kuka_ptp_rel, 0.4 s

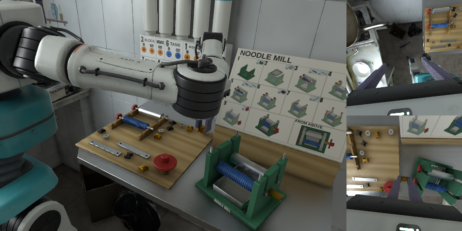R joints 58 80 -57 103 -94 93 32, 401 -453 174, -1 1 -100, -19 -98 -1, 24. L joints 132 55 -95 116 -54 105 -115, 331 230 406, 0 0 -100, 0 -100 0, 128. Torso joints 401. Base. Camera -250 -695 578, 77 42 -47, 49 -87 2

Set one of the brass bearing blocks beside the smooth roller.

R: PTP_REL {A1 -0.23, A2 6.00, A3 2.39, A4 -15.08, A5 2.21, A6 0.75, A7 -17.02}
R: GRIP(0.2)
